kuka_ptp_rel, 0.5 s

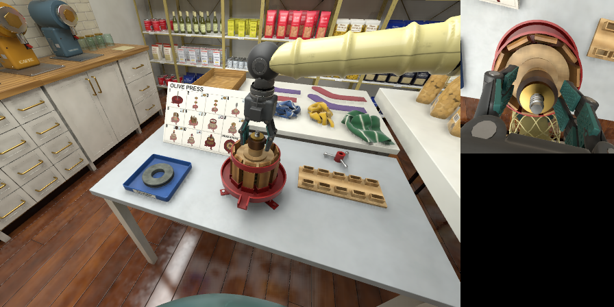R joints 124 27 71 109 -62 -79 -93, 631 23 996, 0 0 -100, -22 -97 0, 68. Torso joints 494. Head 11 40. Camera 134 15 1352, 75 14 -64, 19 -98 0

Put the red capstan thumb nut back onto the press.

PTP_REL {A1 2.18, A2 0.03, A3 2.27, A4 -2.47, A5 2.96, A6 -3.73, A7 -1.43}
SET_torso({t1 0.9})
